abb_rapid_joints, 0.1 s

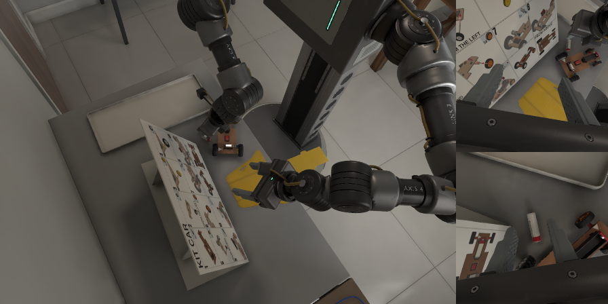R joints 93 -21 -125 77 -77 7 77, 481 -6 66, 13 -35 -93, -94 -33 0, 40. L joints 80 61 -78 109 -52 13 -109, 539 251 235, 24 -67 -71, -94 -34 0, 74. Torso joints 768. Base. Camera 801 436 1032, -31 -31 -90, -79 61 6
T_ROB_R: MoveAbsJ [93.5,-20.7,-125.4,77.2,-76.6,6.5,77.4], vmax, fine, tool0;
T_ROB_R: g_MoveTo 40.3;
T_ROB_L: MoveAbsJ [80.0,61.5,-78.0,109.0,-52.4,13.5,-109.0], vmax, fine, tool0;
T_ROB_L: g_MoveTo 73.8;
Set_torso [767.6];
Set_base [0.0,0.0,0.0];

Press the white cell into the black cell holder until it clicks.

T_ROB_R: MoveAbsJ [93.2,-20.8,-125.5,76.9,-76.5,6.4,77.3], vmax, fine, tool0;
T_ROB_R: g_MoveTo 34.3;
Set_base [-0.1,0.0,0.0];
